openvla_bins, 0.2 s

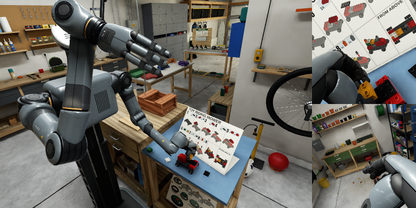R -7 -129 422, 78 30 55, 42 40 -81, 96, tips 17 -13 122, 29 106 123, 6 107 125, -18 107 121. L 216 325 1012, 5 89 46, -66 38 -65, 26, tips 17 -24 123, 25 -67 124, 6 -66 124, -14 -43 57. Base. Camera 1687, -7 -89 -46

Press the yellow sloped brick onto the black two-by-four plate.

128 128 128 128 128 128 255 128 128 128 128 128 128 128 128 128 128 128 128 129 134 130 128 129 126 27 129 122 124 127 131 126 128 131 126 128 128 128 128 128 128
